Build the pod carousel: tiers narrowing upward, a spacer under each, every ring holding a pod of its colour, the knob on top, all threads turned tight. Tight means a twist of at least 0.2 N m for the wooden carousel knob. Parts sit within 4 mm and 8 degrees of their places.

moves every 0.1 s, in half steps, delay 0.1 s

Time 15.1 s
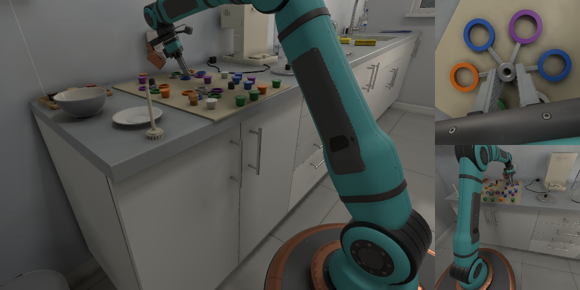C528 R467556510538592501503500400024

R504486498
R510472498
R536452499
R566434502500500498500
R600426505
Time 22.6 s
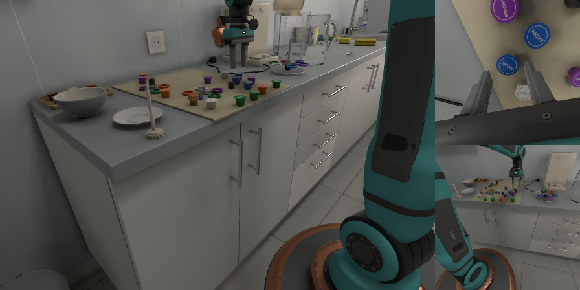C528 R518547485500600499425500433045

hold
R500504497
R500514497
R500526497
R500534497
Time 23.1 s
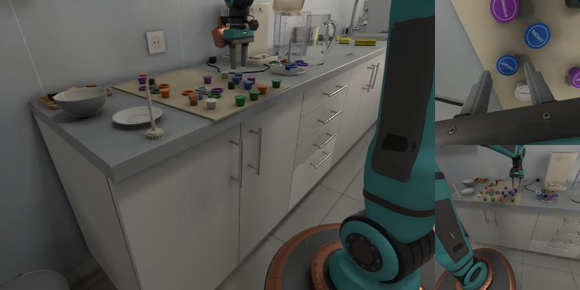C528 R518548485500600500426500433045

R500532497
R501522499
hold
hold
hold
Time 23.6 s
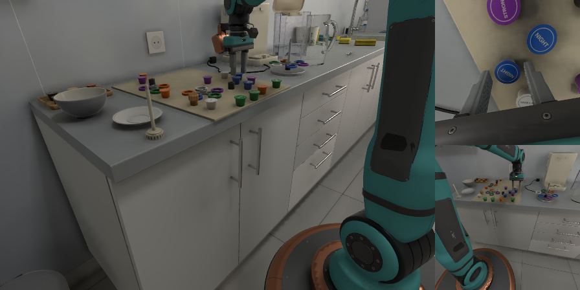C528 R518553485500600500426500433045

R500498497500500500487
hold
R500498497
R500500497500500500497
hold
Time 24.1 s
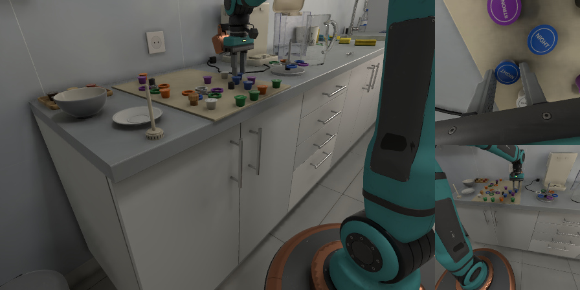C528 R518553485500600500426500433033

hold
R504488498
R511476499
R537460506
R567450515
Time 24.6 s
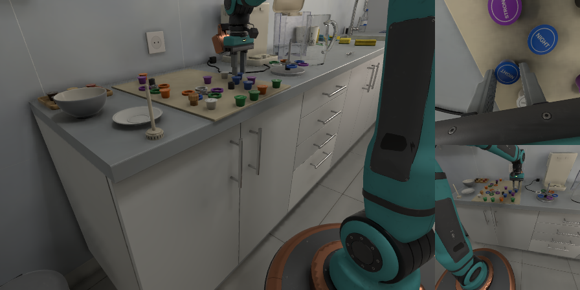C528 R519552485500600500426500433032

R602448527
R625452534
R641460538
R647466540
R651472541
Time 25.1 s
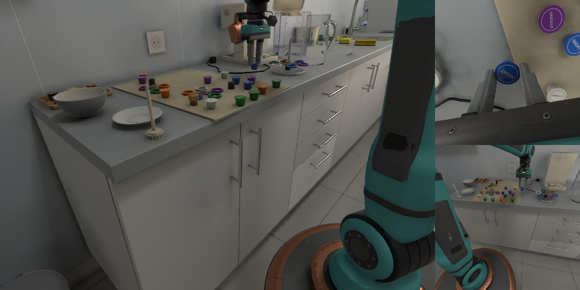C528 R538543491500600500426499433032

R650476543
R642484542
R630492538
R601502531
R572506522
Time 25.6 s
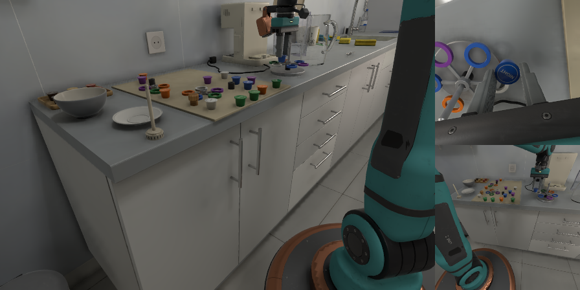C528 R565540499499600499425499433032

R540506512
hold
hold
hold
hold
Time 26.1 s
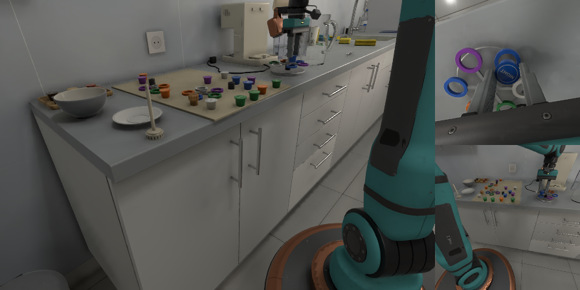C528 R572541501500600500426500433032

R500508497
R500518497
R500532497
R500540497
R500538497
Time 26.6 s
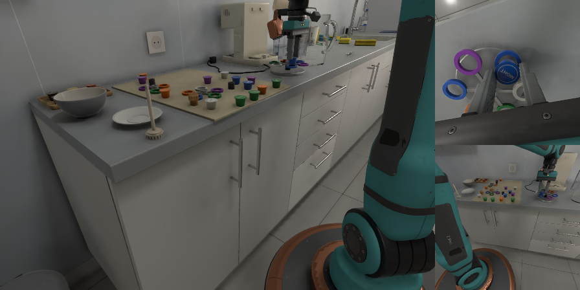C528 R572545501500600500426500433032

R500530497500500500512
hold
R500508497
hold
hold
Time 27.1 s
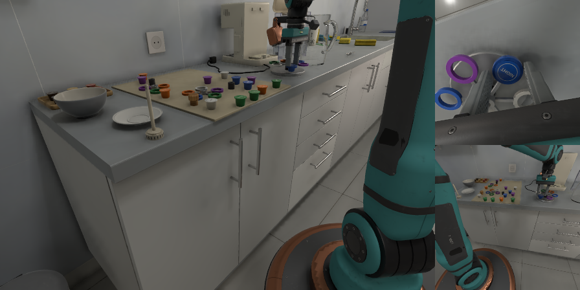C528 R572550501500600500426500433044

hold
hold
R500486497
R497474492
R486462468
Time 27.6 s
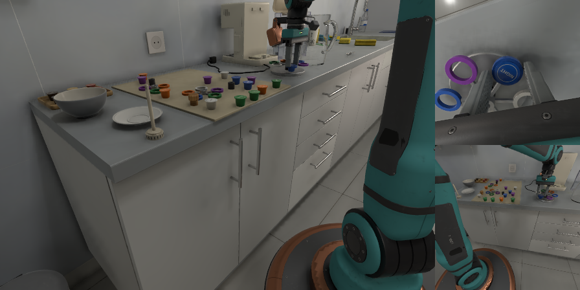C528 R572549501500600499426500433044

R471458442
R454462410
R440470387
R432482372
R429490366
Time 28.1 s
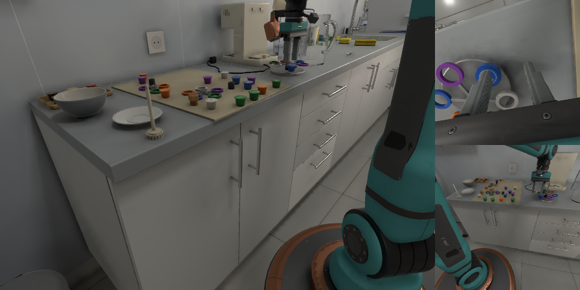C528 R565543488500600500426500433044

R429498364
R429506366
R435512375
R442516388
R456518415
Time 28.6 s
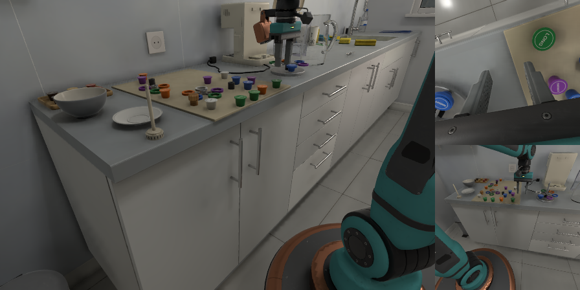C528 R552544464501600500426500433044

R470516441
R483512466
hold
hold
hold
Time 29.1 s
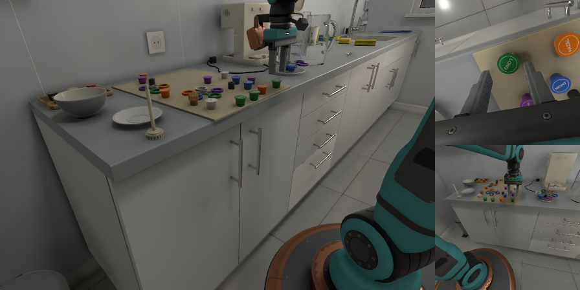C528 R546547455500600500426500433044

hold
R503506497
R503516497
R503528497
R501536499
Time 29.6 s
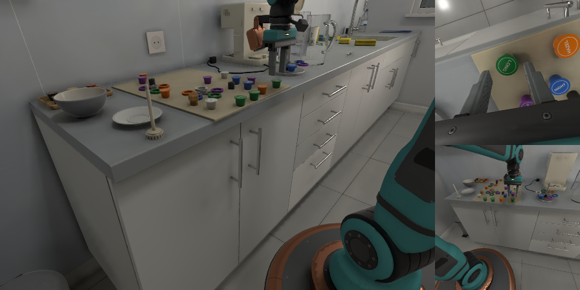C528 R547548454500600500426500433044

R501532499
R501524499
hold
hold
hold
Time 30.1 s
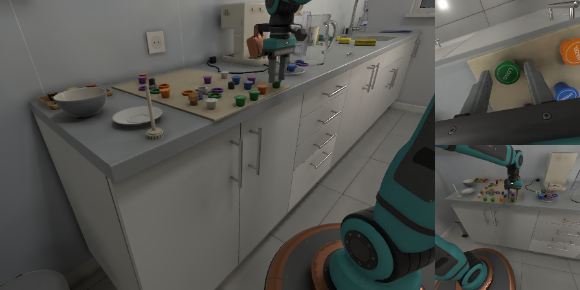C528 R547553454500600499426500433044

R501498499501500501487
hold
hold
R500498497500500500497
hold
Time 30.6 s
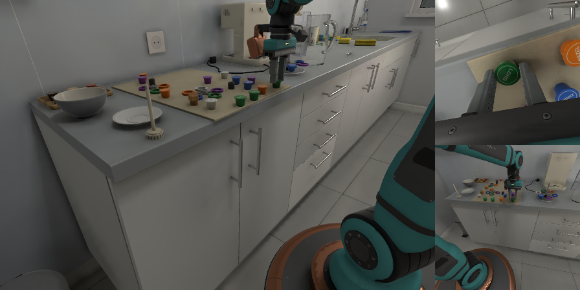C528 R547553454500600500426500433033

hold
hold
R501488501
R502478507
R506464529
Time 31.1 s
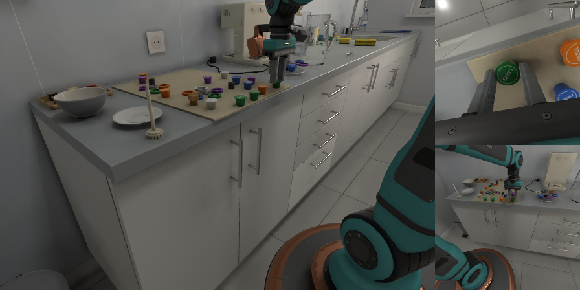C528 R547553455500600500426500433032

R509456553
R515452586
R519454611
R522458628
R524464635
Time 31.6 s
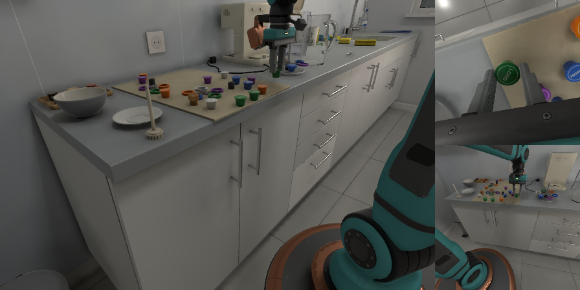C528 R549545467500600500426499433032

R526468639
R526472639
R526478642
R526482642
R527488640
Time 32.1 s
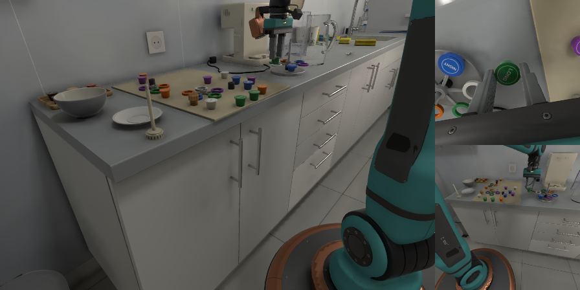C528 R553540494500600499426499433032

R529494639
R528502627
R526510612
R522512584
R516512557
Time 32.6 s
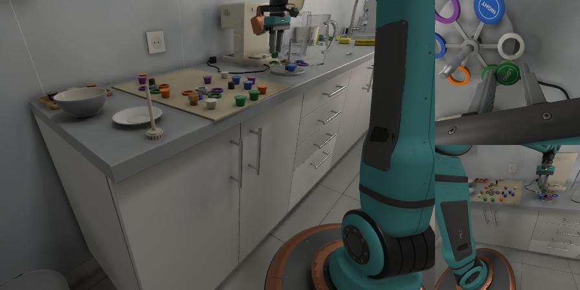C528 R558540519500600499426499433032

R510508531
hold
hold
hold
hold
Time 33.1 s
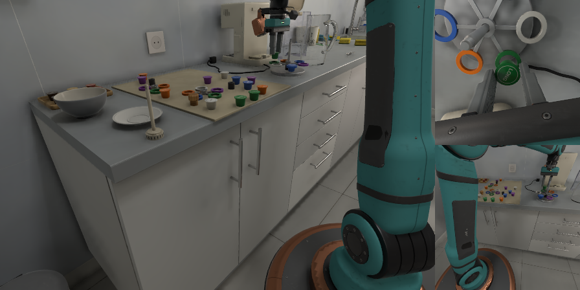C528 R560542524500600500425500433032

R499506499
R497516497
R497530497
R498540496
R500538497
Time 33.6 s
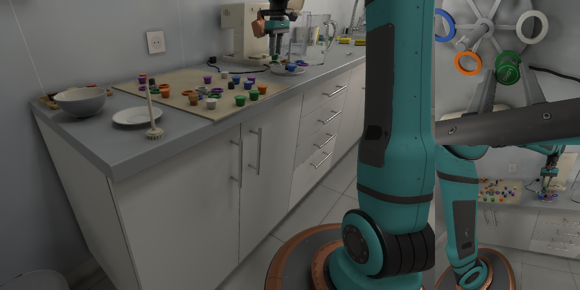C528 R559545524500600500426500433032

R500530497501500499512
hold
hold
hold
hold
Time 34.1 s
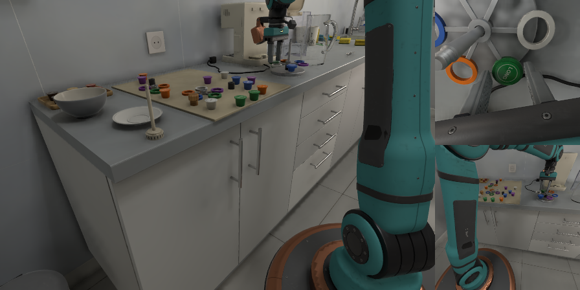C528 R559550524501600500426500433044

hold
R500486497
R494476495
R474464482
R449458467
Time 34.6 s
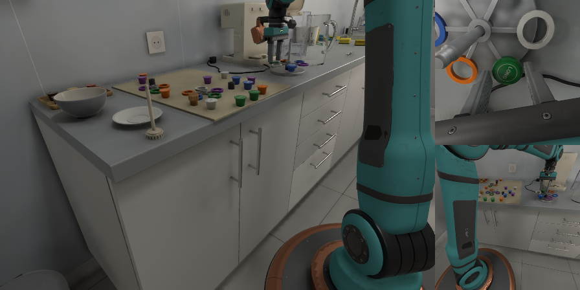C528 R559548524501600500426500433044

R418462448
R396470436
R381480426
R374488422
R372494421
